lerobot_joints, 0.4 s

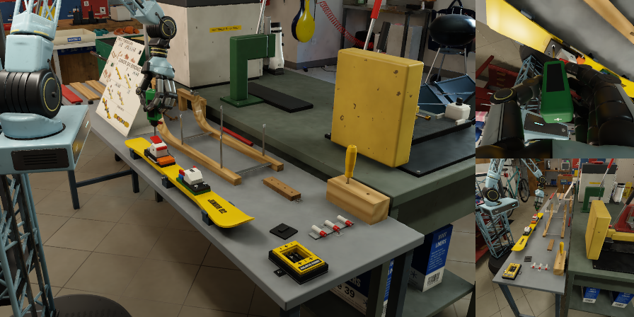R joints -75 25 -33 120 10 57 74, 381 323 223, -17 -28 -94, 79 -62 4, 37, tips 0 -29 174, 30 26 177, 0 31 177, -30 3 175. Torso joints 555. Base. Camera 432 -1310 722, 14 91 -40, 99 -16 0
{"j1.pos": -75.0, "j2.pos": 25.3, "j3.pos": -32.9, "j4.pos": 120.1, "j5.pos": 9.6, "j6.pos": 57.4, "j7.pos": 74.5, "grip.pos": 24, "thumb_x.pos": 0.0, "thumb_y.pos": -28.8, "thumb_z.pos": 174.2, "index_x.pos": 30.3, "index_y.pos": 25.9, "index_z.pos": 177.4, "middle_x.pos": 0.0, "middle_y.pos": 31.2, "middle_z.pos": 177.2, "ring_x.pos": -30.3, "ring_y.pos": 3.3, "ring_z.pos": 174.5, "t1.pos": 555.0, "forward.pos": 0.0, "left.pos": 0.0, "turn_left.pos": 0.0}

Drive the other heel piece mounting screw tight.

{"j1.pos": -77.8, "j2.pos": 21.9, "j3.pos": -34.5, "j4.pos": 122.2, "j5.pos": 8.8, "j6.pos": 58.7, "j7.pos": 81.1, "grip.pos": 15, "thumb_x.pos": 0.0, "thumb_y.pos": -7.8, "thumb_z.pos": 166.4, "index_x.pos": 30.3, "index_y.pos": 12.0, "index_z.pos": 173.8, "middle_x.pos": 0.0, "middle_y.pos": 16.8, "middle_z.pos": 174.2, "ring_x.pos": -30.3, "ring_y.pos": -2.3, "ring_z.pos": 172.3, "t1.pos": 555.5, "forward.pos": 0.0, "left.pos": 0.1, "turn_left.pos": 0.0}
